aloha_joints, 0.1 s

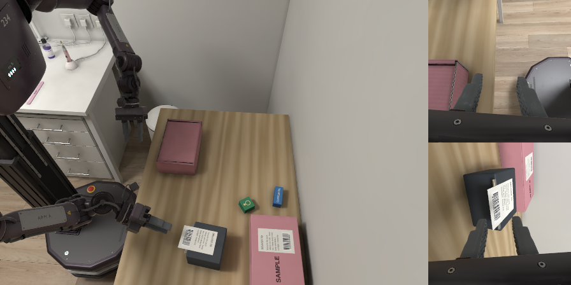R joints 42 48 -111 87 51 -44 -15, 533 -266 115, 90 -13 -42, 42 -6 91, 33. L joints 38 58 -82 110 -32 -5 24, 348 73 136, 8 -64 -76, -99 5 -14, 45. Torso joints 890. Base. Camera 713 -622 1014, -5 62 -78, 100 8 0
[0.660, 1.019, -1.425, 1.924, -0.558, -0.090, 0.415, 0.41, 0.737, 0.831, -1.934, 1.520, 0.895, -0.761, -0.257, 0.30, 0.890, 0.000, 0.000, 0.000]

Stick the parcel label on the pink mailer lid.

[0.661, 1.018, -1.425, 1.923, -0.559, -0.089, 0.416, 0.41, 0.731, 0.769, -1.922, 1.390, 0.835, -0.723, -0.184, 0.27, 0.889, 0.000, 0.000, 0.000]
